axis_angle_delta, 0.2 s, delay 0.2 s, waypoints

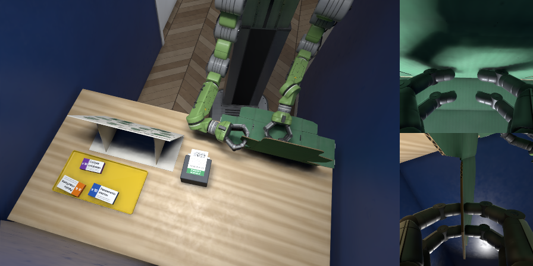R 540 -81 153, 38 92 10, -91 35 21, 0, tips 18 -11 129, 18 3 129, -18 3 128, -18 -12 128. L 474 75 20, 78 -15 -61, 19 98 0, 29, tips 19 22 131, 18 -23 131, -18 -22 131, -18 22 131. Base. Camera 973 -280 1101, -43 -1 -90, -6 100 2

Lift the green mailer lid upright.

right position: 3.2 -0.7 -1.3; rotation: 0.11 0.96 -0.27 13.6; thumb: 0.0 1.2 -0.8; index: 0.0 -1.8 -1.4; middle: 0.0 -1.7 -1.4; ring: 0.0 1.7 -1.2
left position: -0.2 0.1 -0.8; rotation: 0.66 0.74 0.14 0.6; gripper: 2.9; thumb: -0.1 0.0 0.0; index: 0.0 0.2 0.1; middle: 0.0 -0.1 0.0; ring: 0.0 0.0 -0.1
base: 0.1 0.0 0.0
